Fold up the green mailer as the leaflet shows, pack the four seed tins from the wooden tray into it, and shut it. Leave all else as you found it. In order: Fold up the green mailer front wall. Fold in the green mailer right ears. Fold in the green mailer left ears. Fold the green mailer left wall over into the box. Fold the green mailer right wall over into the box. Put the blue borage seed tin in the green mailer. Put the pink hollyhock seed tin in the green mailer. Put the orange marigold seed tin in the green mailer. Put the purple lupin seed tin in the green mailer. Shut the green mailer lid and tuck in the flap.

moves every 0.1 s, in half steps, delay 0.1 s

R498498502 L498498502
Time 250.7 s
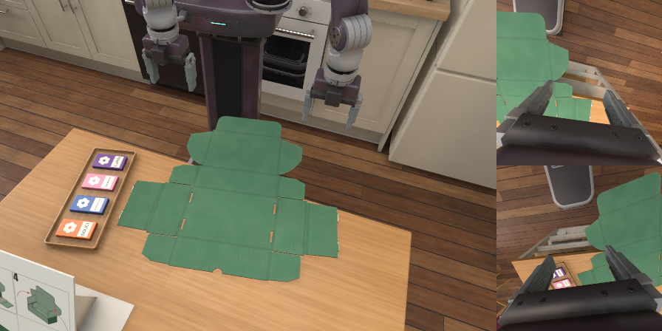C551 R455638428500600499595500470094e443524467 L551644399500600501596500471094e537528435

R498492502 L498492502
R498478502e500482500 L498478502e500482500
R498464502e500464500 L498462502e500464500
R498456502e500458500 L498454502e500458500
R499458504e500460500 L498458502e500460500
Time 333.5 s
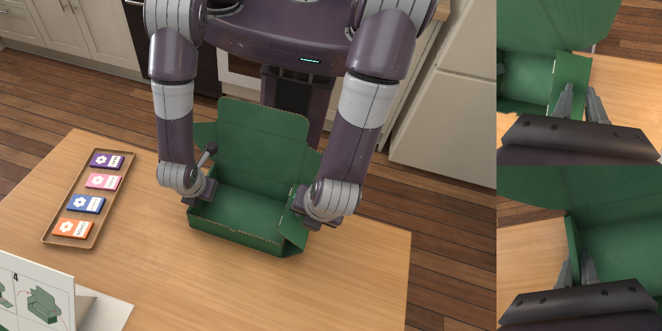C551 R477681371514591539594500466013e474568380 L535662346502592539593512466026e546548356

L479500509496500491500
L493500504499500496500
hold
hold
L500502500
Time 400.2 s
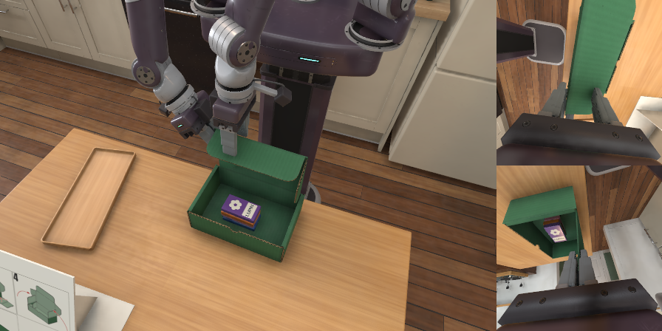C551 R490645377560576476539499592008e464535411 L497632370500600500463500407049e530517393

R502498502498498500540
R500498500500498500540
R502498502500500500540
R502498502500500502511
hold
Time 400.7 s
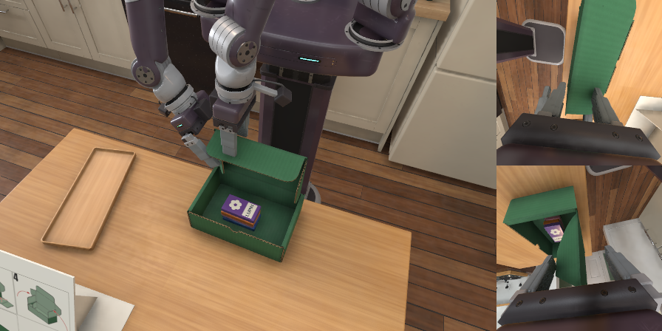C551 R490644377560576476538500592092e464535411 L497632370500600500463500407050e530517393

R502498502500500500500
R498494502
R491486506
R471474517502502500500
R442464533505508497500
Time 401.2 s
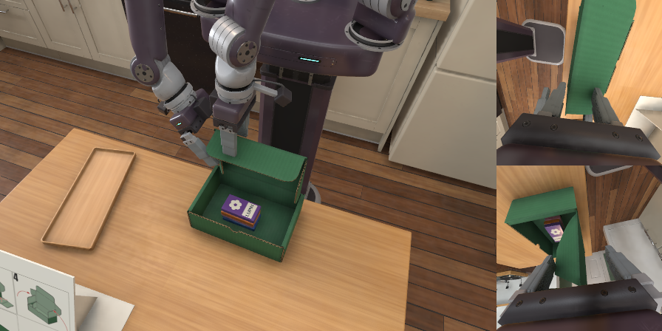C551 R489643378560577476538499592094e464533412 L497632370500600500463500407050e530517393

R436492534517522492500
R456550522536544486500
R473592508547558482500
R480602502548560484500
R486580503538546488500
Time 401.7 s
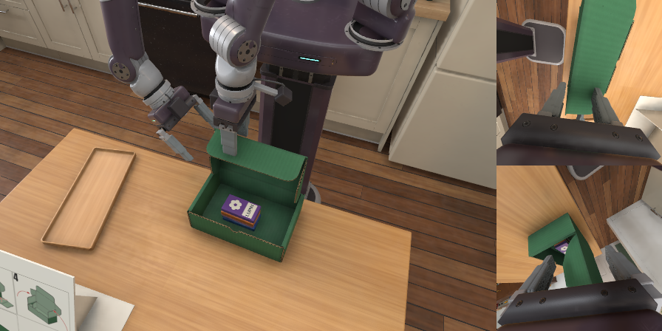C551 R476649384560576476562475574094e451539412 L497632370499600500463500407050e530517393

R495542505521526493500
R499514504
R501504504500504502500
hold
hold
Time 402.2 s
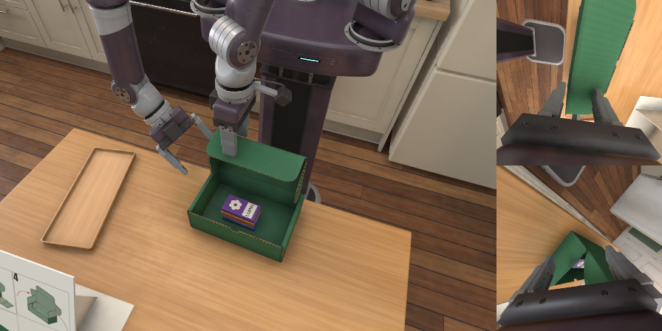C551 R474661385560576475575459552094e447549409 L497632370500600500463500407050e530517393

hold
R502498500
hold
hold
R504498499
hold
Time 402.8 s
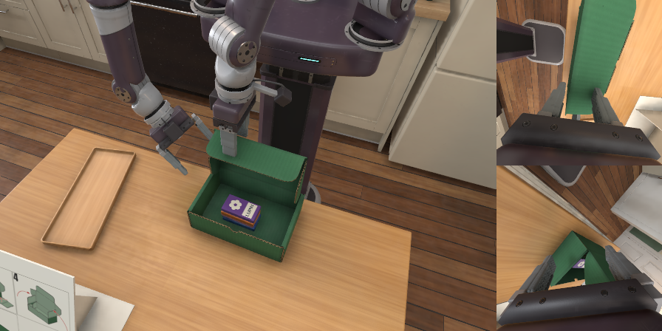C551 R474661384559577475575459552094e447549408 L497632370500600500463500407050e530517393

R502498502
hold
R504502501
R517526492
R530550485
R535560482
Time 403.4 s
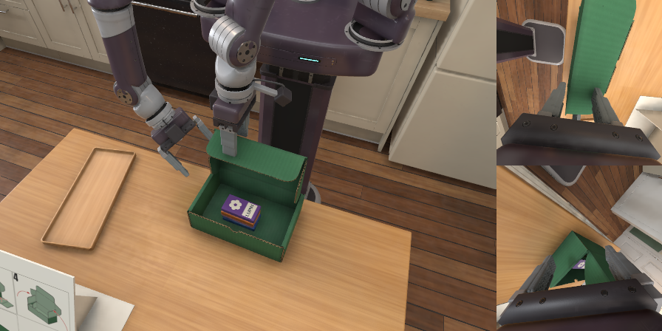C551 R476664383559577475575459552094e448551407 L497632370500600500463500407050e530517393

R533556481 L502504500
R518534480500502500500 L496516482505502497500
R502510479 L490530463511502496500
L488542455515502495500
R499498496 L486550456517500492500
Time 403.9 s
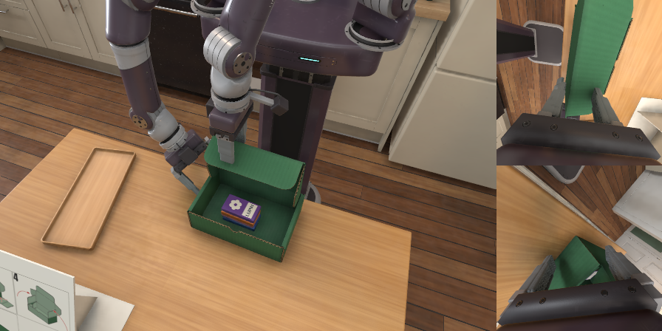C551 R481675378560576476575458552094e452563402 L495635366501600504462504408050e528521389

L488554462517500492500
L491554467517500494500
L495550477515500495500
L497544484513500495500
L500530492
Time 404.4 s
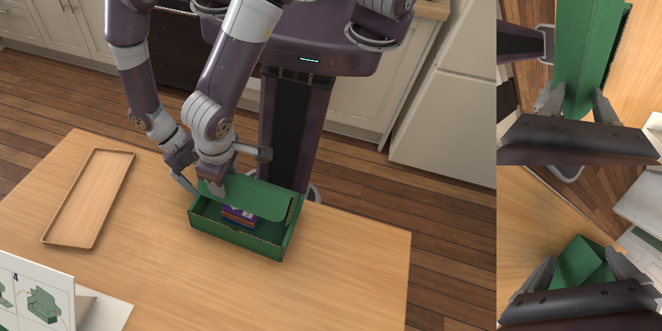C551 R481675377560576475575458552094e452562402 L491649354508598520462522410051e520542374

L502514500
hold
hold
L506510507502500498500
L508518507503500497500
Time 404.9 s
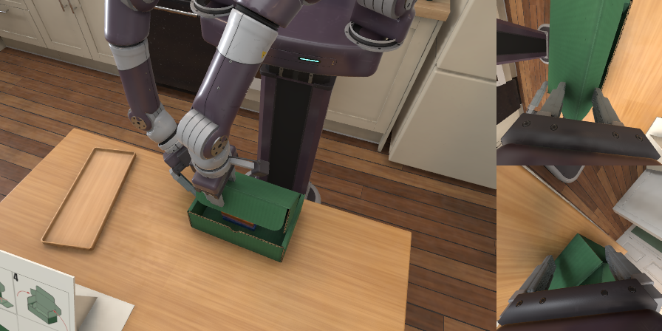C551 R481675377560576475575458552094e452562402 L491651353508597522462524410051e520544373

L507524503
L504526499
L502526498
L501524494
L501522494
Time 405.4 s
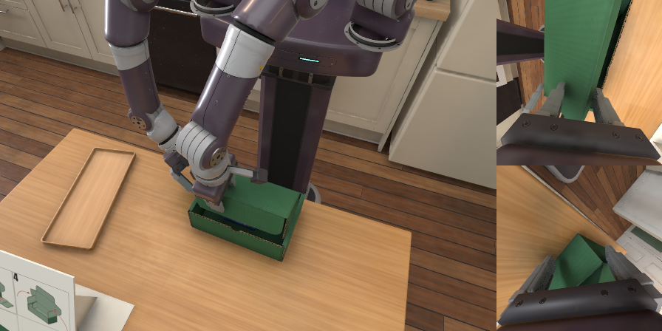C551 R481675377560576476575458552094e452562402 L491656352510597524463526411052e519549372

L501520494
L502514498
hold
L504504501
hold
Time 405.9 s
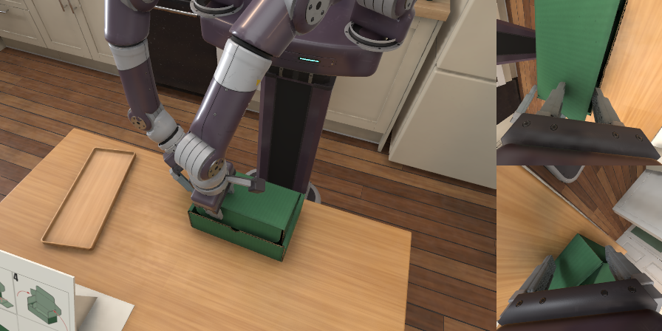C551 R481675377560576476575458552094e452562402 L490660351510597524463526411052e518553370

hold
hold
L505502503500500500510
hold
hold
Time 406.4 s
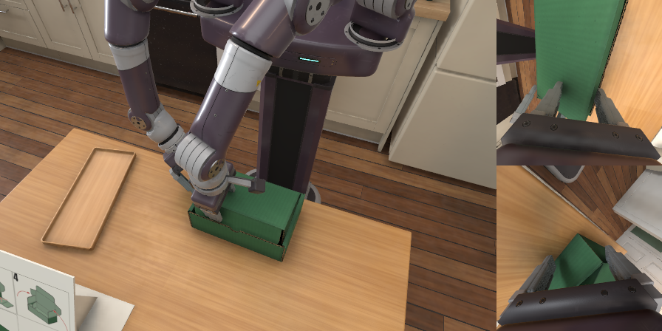C551 R481675377560576475575458552094e452562402 L490660351510596525463526411062e519554370

hold
L500504498495500503500
L496512489485500505500
L493516485479500509500
L496516491476500511500
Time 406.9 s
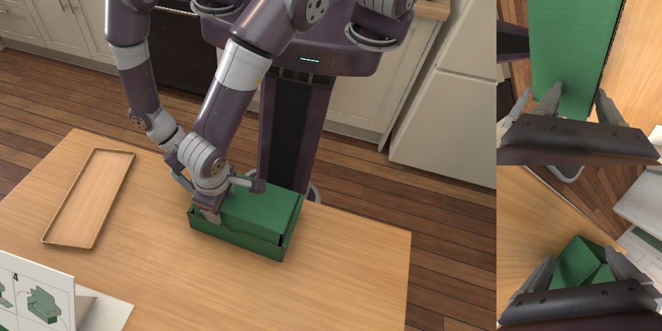C551 R481675377560576475575458552094e452562402 L489662349507598517462519409062e518553371

L499512494472500512500
L502508498472500510500
L502506500472500510500
L502508500475500509500
L502510502483500508500
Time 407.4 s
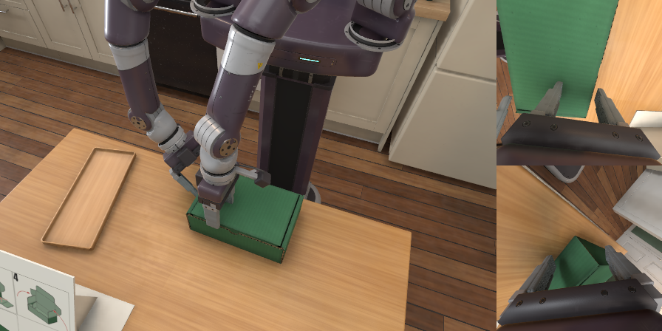C551 R481675377560576475575458552094e452563402 L489665348497600492462492408062e518548376

L502512502
L502514502
hold
hold
hold
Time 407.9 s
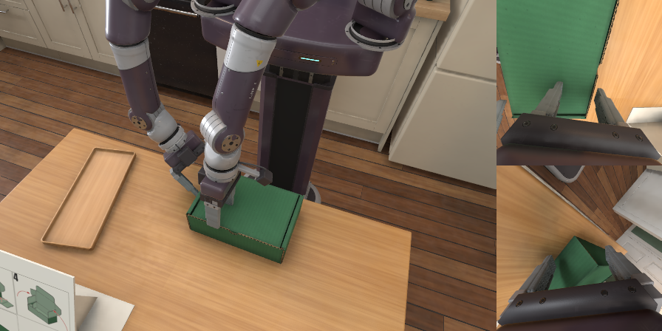C551 R481675377560576475575458552094e452563401 L489666348495599488462487408061e518548377

hold
R479470509 L512470499498500502533
R457442518 L525432495501500504500
R454430522 L548422487506500509500
R458428523e471434525 L572436484510500510500e535462490
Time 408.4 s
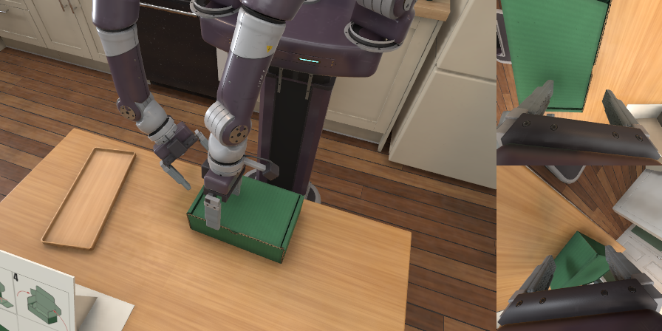C551 R473665380560576475575459552094e447553406 L494655346492599490462488408094e524538377

R461426519 L586444479513500512500
R463426516 L589446477515500513500
R465430516 L589450477515500513500
R468434515 L587450477515502511500
R480456511 L583450478515502511500
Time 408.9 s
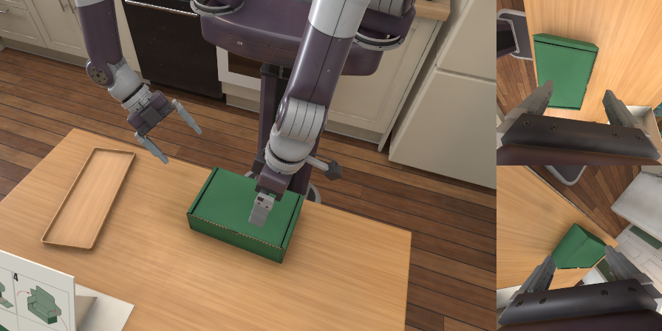C551 R464648384559577475575459551094e444539413 L515643340481598501463494407094e542528373

R491480506 L574454482514500509500
L548470487510500506500
L522486495
L506494501
R500498502
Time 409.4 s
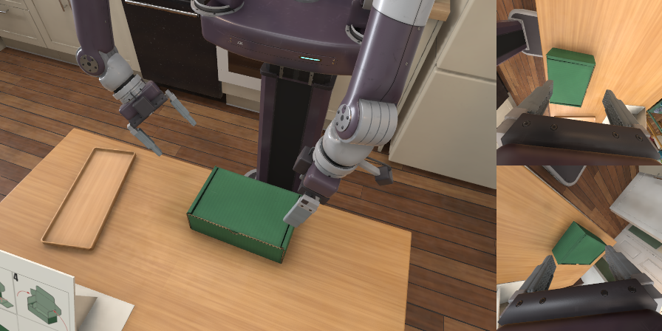C551 R462644385559576475575458552094e443534416 L528635337475597509463499407094e555523371

hold
hold
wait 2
L502500500
L504500499
hold
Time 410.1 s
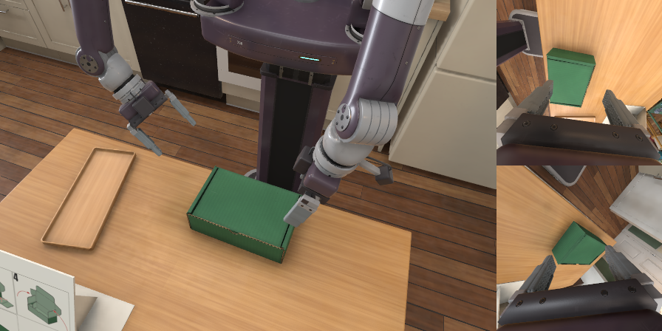C551 R462644385560576475575458552094e443534416 L528635337476597509463500407094e555523371

hold
hold
hold
hold
hold
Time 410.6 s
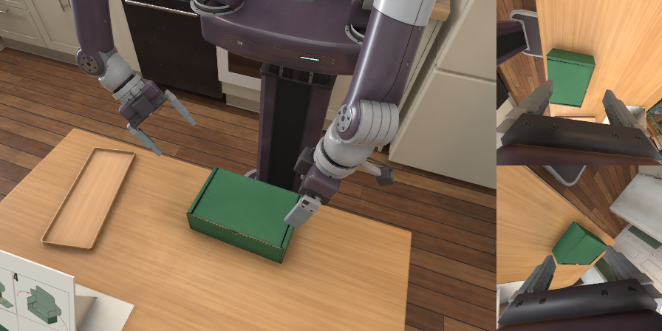C551 R462644385560576475575458552094e443534416 L528635337476597509463500407094e555523371

hold
hold
hold
hold
hold
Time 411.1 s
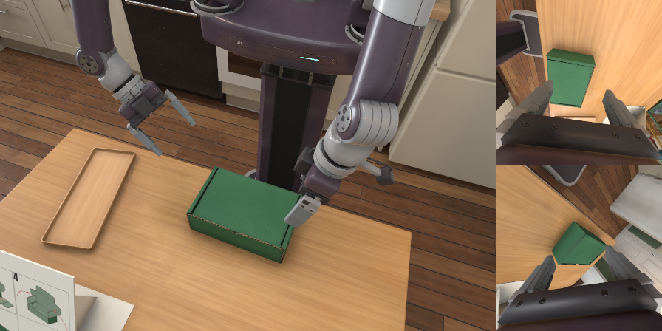C551 R461644385560576475575458552094e443534416 L528635337476597509463500407094e555523371

done
